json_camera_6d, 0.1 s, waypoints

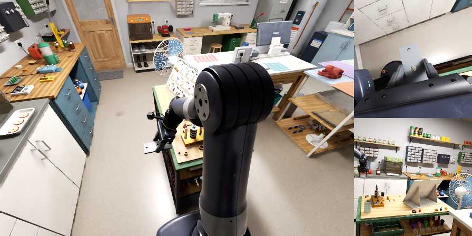R -92 121 676, -46 73 51, -25 -66 71, 53. Base. Camera 759, 0 -73 -68
{"arm": {"position": [-0.092, 0.121, 0.676], "rotation": [-0.853, -0.198, -0.483, -0.251, -0.656, 0.712], "gripper": 0.053}, "base": [0.000, 0.000, 0.000]}

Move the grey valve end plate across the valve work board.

{"arm": {"position": [-0.092, 0.121, 0.675], "rotation": [-0.852, -0.195, -0.486, -0.255, -0.655, 0.711], "gripper": 0.044}, "base": [0.000, -0.064, -0.001]}
